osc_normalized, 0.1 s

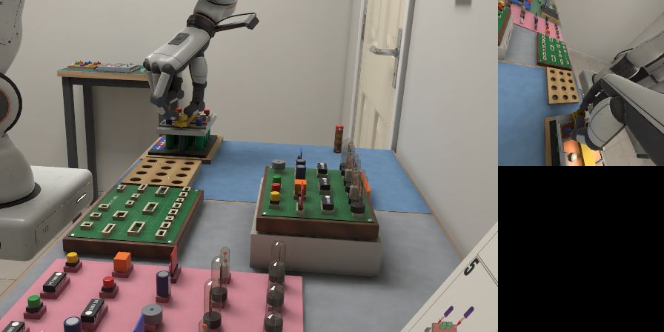R 374 203 88, 1 0 -100, -60 -80 -1, 7, tips 24 46 154, 25 86 156, 9 63 90, -14 58 81, -31 59 73. Base. Camera 609 -862 338, -8 95 -31, 100 9 4

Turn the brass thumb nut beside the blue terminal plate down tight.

[0.002, 0.003, -0.003, -0.002, 0.002, -0.318, 1.00, 0.000, 0.000, 0.000, 0.000, 0.000, 0.000, 0.000, 0.000, 0.000, 0.000, 0.000, 0.000, 0.000, 0.000, 0.000, 0.000, 0.000, 0.000]
